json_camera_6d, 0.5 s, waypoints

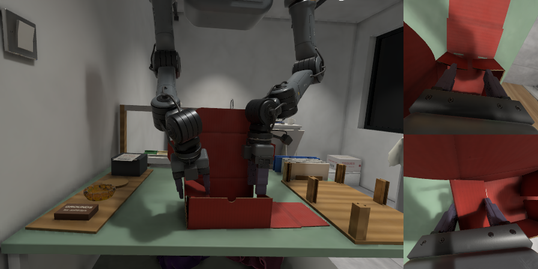R -22 159 598, 10 86 50, 99 -14 6, 63. L 156 144 600, -4 99 12, 7 12 -99, 63. Base. Camera 1100, 4 -99 -12
{"right": {"position": [-0.022, 0.159, 0.598], "rotation": [-0.121, -0.484, 0.867, 0.988, -0.142, 0.058], "gripper": 0.063}, "left": {"position": [0.156, 0.144, 0.600], "rotation": [0.997, 0.029, 0.073, 0.070, 0.117, -0.991], "gripper": 0.063}, "base": [0.000, 0.000, 0.000]}

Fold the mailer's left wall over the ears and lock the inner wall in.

{"right": {"position": [-0.041, 0.180, 0.614], "rotation": [-0.043, -0.578, 0.815, 0.995, 0.044, 0.085], "gripper": 0.015}, "left": {"position": [0.158, 0.153, 0.602], "rotation": [0.997, 0.031, 0.075, 0.070, 0.126, -0.989], "gripper": 0.064}, "base": [0.000, 0.000, 0.000]}
